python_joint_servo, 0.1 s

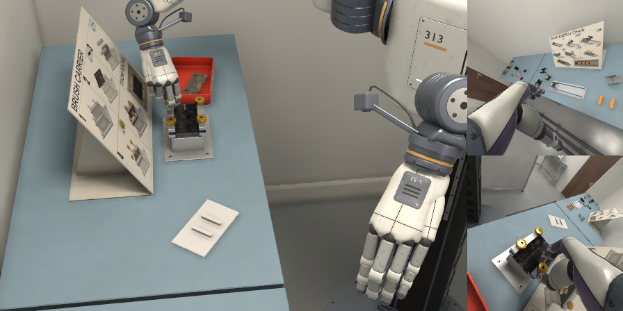R joints 85 118 -118 77 -40 71 63, 154 -649 956, -1 0 -100, 57 82 -1, 17, tips 15 30 125, 24 62 125, 6 62 125, -10 43 56, -22 42 51. L joints 94 22 -66 87 59 -97 56, 629 68 1285, 0 0 -100, -100 0 0, 96, tips 15 12 123, 21 -106 124, 4 -106 125, -13 -107 122, -28 -104 102. Torso joints 809. Camera 1237 217 1998, -63 -40 -66, -52 85 -1
right.servo_j([1.477, 2.057, -2.059, 1.339, -0.706, 1.242, 1.108])
right.gripper.move(0.017)
right.move_thumb(0.015, 0.030, 0.125)
right.move_index(0.024, 0.062, 0.125)
right.move_middle(0.006, 0.062, 0.125)
right.move_ring(-0.010, 0.043, 0.056)
right.move_little(-0.022, 0.042, 0.051)
left.servo_j([1.643, 0.392, -1.153, 1.519, 1.033, -1.697, 0.981])
left.gripper.move(0.096)
left.move_thumb(0.015, 0.012, 0.123)
left.move_index(0.021, -0.106, 0.124)
left.move_middle(0.004, -0.106, 0.125)
left.move_ring(-0.013, -0.107, 0.122)
left.move_little(-0.028, -0.104, 0.102)
torso.move(0.809)

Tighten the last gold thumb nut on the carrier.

right.servo_j([1.431, 2.197, -2.049, 1.506, -0.639, 0.918, 1.434])
right.gripper.move(0.002)
right.move_thumb(0.018, 0.047, 0.120)
right.move_index(0.023, 0.054, 0.123)
right.move_middle(0.006, 0.055, 0.123)
right.move_ring(-0.011, 0.043, 0.055)
right.move_little(-0.021, 0.042, 0.051)
left.servo_j([1.645, 0.392, -1.153, 1.517, 1.034, -1.697, 0.979])
torso.move(0.808)
